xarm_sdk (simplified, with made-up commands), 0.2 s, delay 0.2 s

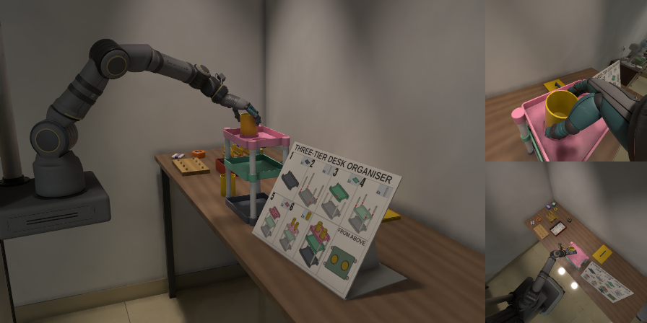R 658 6 301, 52 24 -82, 43 -90 1, 66, tips 13 0 105, 18 78 106, 4 78 105. Base. Camera -29 -1384 580, 42 87 -26, 90 -43 -2
arm.set_servo_cartesian([657.9, 6.3, 300.6, 179.4, -34.7, 25.9])
arm.set_gripper_position(698)
arm.move_thumb(13.1, -0.5, 104.6)
arm.move_index(17.6, 78.5, 105.7)
arm.move_middle(3.5, 78.2, 105.3)
base.move(0.0, 0.0, 0.0)

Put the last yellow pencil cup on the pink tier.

arm.set_servo_cartesian([653.6, 3.9, 319.8, 179.4, -34.7, 25.9])
arm.set_gripper_position(798)
arm.move_thumb(13.1, -4.3, 104.5)
arm.move_index(17.6, 83.2, 105.7)
arm.move_middle(3.5, 83.8, 105.3)
